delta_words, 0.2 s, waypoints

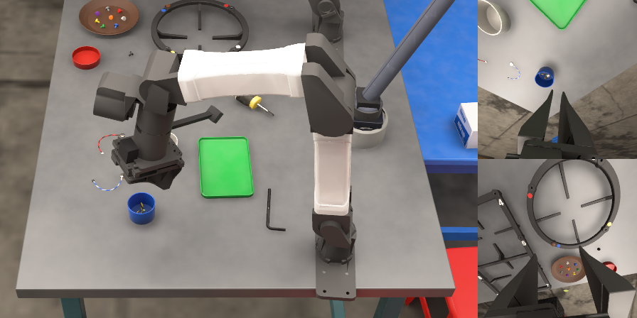R -68 1048 1432, -2 100 1, -7 1 -100, 75. L -67 1060 871, -16 98 -10, 53 0 -85, 16. Camera 1175, 4 75 66, 100 -6 0

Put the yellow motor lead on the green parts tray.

L left 17 down 16 away 10 tipnear 1 ccw 7 tipleft 2
